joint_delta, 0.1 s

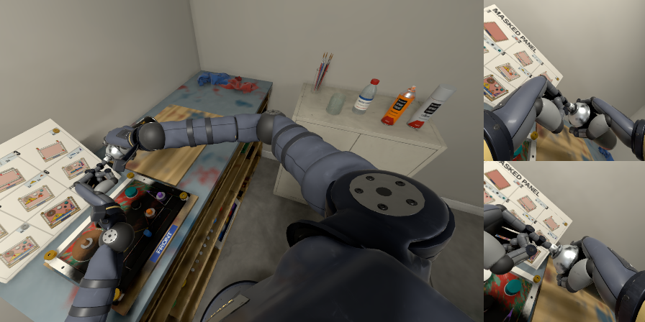R joints 70 28 -79 92 25 -43 53, 673 -4 1073, 41 20 -89, 78 43 46, 32, tips 12 24 122, 19 75 124, 4 65 124, -12 70 121, -28 102 103. L joints 20 16 -42 98 109 39 -12, 630 47 1097, 76 -65 9, -61 -75 -25, 0, tips 21 -44 81, 17 -50 125, 6 -43 75, -10 -40 66, -22 -39 60. Torso joints 790. Base. Head -40 49. Camera 111 -50 1498, 50 -42 -75, -64 -77 0

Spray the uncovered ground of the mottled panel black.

R509512494499514517484485t505526493i501484498m501496498r500497499l500500500 L523468489462493499498500t501500500i499494501m500500500r500500500l500500500 B500500500 E499500
